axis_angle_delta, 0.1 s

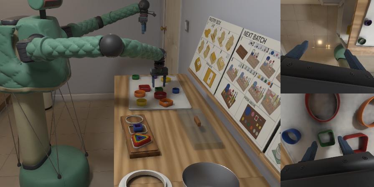R 805 49 53, 0 -1 -100, -95 -31 0, 62. L 630 608 315, 0 0 -100, 0 -100 0, 110. Base. Camera 930 -1704 704, -13 92 -38, 99 14 0

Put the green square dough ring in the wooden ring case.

right position: 0.1 0.0 -0.2
left position: 0.0 0.1 -0.1; rotation: -0.90 0.41 0.12 0.1
